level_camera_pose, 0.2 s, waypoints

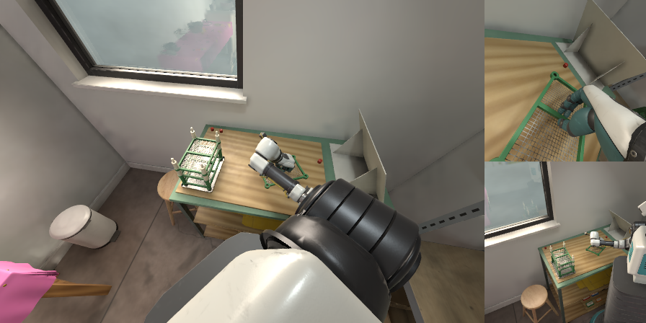R 195 657 471, 0 100 -1, 97 0 25, 6, tips 14 36 125, 24 57 126, 7 57 126, -10 41 58, -22 41 52. Base. Head -40 52. Camera 754, 0 78 62, 100 0 0
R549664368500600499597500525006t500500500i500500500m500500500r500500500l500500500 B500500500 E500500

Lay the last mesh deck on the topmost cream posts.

R529650376500600500585500553000t501508497i499496499m499494497r499500500l500500501 E503500
